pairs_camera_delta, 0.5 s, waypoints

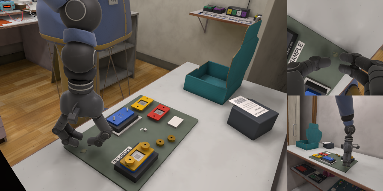R -170 135 654, -9 85 51, -99 -14 5, 17, tips 0 -21 159, 15 19 160, -15 19 160. Base. Camera 498, 8 -85 -52

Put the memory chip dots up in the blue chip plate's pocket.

position x=-2 y=+22 z=+11 rotation rx=+0.2 ry=-0.1 rz=-0.4 grip=+1 thumb thumb_x=+0 thumb_y=+0 thumb_z=+0 index index_x=+0 index_y=-1 index_z=+0 middle middle_x=+0 middle_y=+0 middle_z=+0
